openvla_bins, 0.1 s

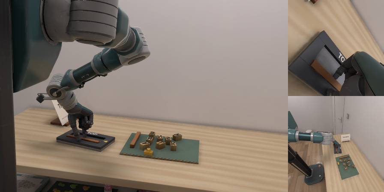R -236 153 1284, 18 98 0, 37 -7 93, 12, tips 14 28 124, 15 65 125, 7 45 62, -10 42 56, -22 42 51. Base. Camera 1363, 5 -97 -25

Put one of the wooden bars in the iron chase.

129 124 128 128 128 128 28 128 129 128 128 127 128 128 128 128 128 128 128 128 128 128 128 128 128
